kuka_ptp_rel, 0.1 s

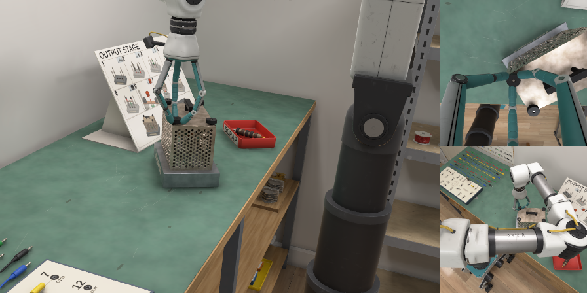R joints 71 52 -88 106 -105 81 -6, 447 -182 173, 0 0 -100, -48 -88 0, 19, tips 0 -16 197, 14 6 198, -15 6 198. Torso joints 542. Base. Camera 8 906 560, 27 -89 -36, -94 -32 9

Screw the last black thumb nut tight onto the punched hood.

PTP_REL {A1 -0.36, A2 -0.11, A3 0.58, A4 -0.11, A5 -0.07, A6 0.47, A7 11.58}
GRIP(3.5)
